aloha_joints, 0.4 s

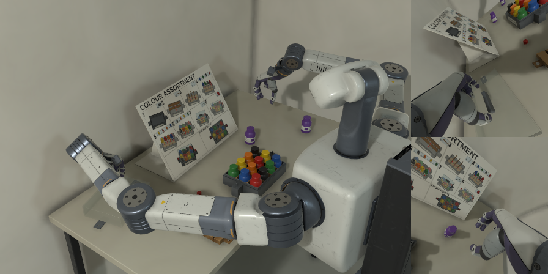R joints 97 65 -89 94 75 -65 32, 621 -371 971, 0 0 -100, 100 1 0, 42, tips 15 18 125, 24 75 125, 6 75 125, -10 40 66, -21 39 60. L joints 79 33 -72 43 107 -73 -63, 707 268 869, 0 0 -100, -40 92 0, 47, tips 15 -5 125, 15 -89 126, 6 -43 74, -10 -40 66, -21 -39 60. Torso joints 608. Base. Camera -392 857 1833, 62 -56 -55, -68 -73 -2
[1.384, 0.584, -1.251, 0.758, 1.870, -1.278, -1.091, 0.49, 0.015, -0.005, 0.125, 0.015, -0.089, 0.126, 0.006, -0.043, 0.074, -0.010, -0.040, 0.066, -0.021, -0.039, 0.060, 1.691, 1.136, -1.560, 1.645, 1.303, -1.129, 0.563, 0.44, 0.015, 0.018, 0.125, 0.024, 0.075, 0.125, 0.006, 0.075, 0.125, -0.010, 0.040, 0.066, -0.021, 0.039, 0.060, 0.608, 0.000, 0.000, 0.000]

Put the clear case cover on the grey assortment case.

[1.343, 0.587, -1.242, 0.759, 1.865, -1.251, -1.114, 0.41, 0.015, -0.009, 0.125, 0.015, -0.084, 0.126, 0.006, -0.043, 0.074, -0.010, -0.040, 0.066, -0.021, -0.039, 0.060, 1.691, 1.136, -1.560, 1.645, 1.303, -1.128, 0.563, 0.44, 0.015, 0.018, 0.125, 0.024, 0.076, 0.125, 0.006, 0.075, 0.125, -0.010, 0.040, 0.066, -0.021, 0.039, 0.060, 0.608, 0.000, 0.000, 0.000]
